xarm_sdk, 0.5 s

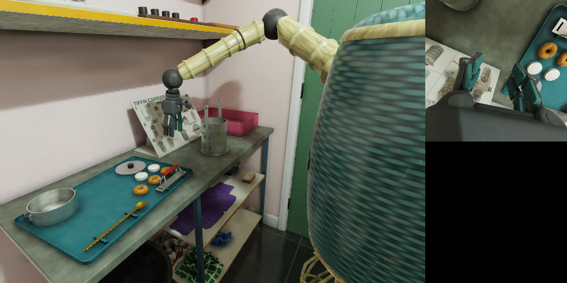R 791 -287 146, 12 -3 -99, -4 100 -4, 59. Base. Camera 192 504 471, 42 -83 -37, -90 -44 -3
arm.set_servo_cartesian([791.4, -286.7, 145.7, -177.9, 6.9, -177.3])
arm.set_gripper_position(448)
base.move(0.0, 0.0, 0.0)

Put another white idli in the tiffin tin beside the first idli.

arm.set_servo_cartesian([816.6, -186.4, 85.0, -179.5, 8.6, -195.3])
